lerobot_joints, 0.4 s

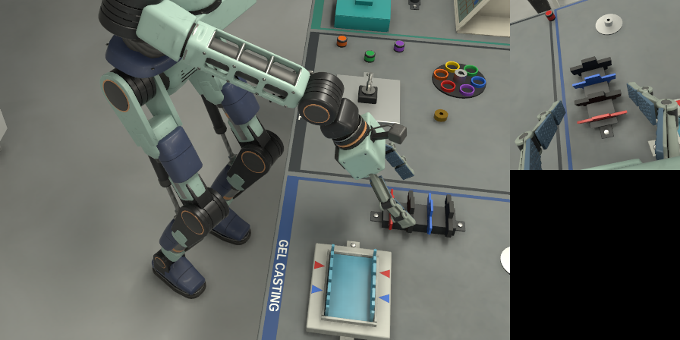R joints 70 77 71 95 110 -33 -11, 659 -154 869, 55 29 -79, 45 -89 -1, 108. Torso joints 354. Base. Camera 914 -1009 1850, -39 56 -73, 82 57 0
{"j1.pos": 69.8, "j2.pos": 77.2, "j3.pos": 71.3, "j4.pos": 94.6, "j5.pos": 109.8, "j6.pos": -33.2, "j7.pos": -11.3, "grip.pos": 78, "t1.pos": 353.8, "forward.pos": 0.0, "left.pos": 0.0, "turn_left.pos": 0.0}

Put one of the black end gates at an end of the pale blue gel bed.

{"j1.pos": 69.4, "j2.pos": 77.1, "j3.pos": 70.7, "j4.pos": 94.5, "j5.pos": 109.2, "j6.pos": -32.5, "j7.pos": -10.4, "grip.pos": 78, "t1.pos": 353.9, "forward.pos": 0.0, "left.pos": 0.0, "turn_left.pos": 0.0}
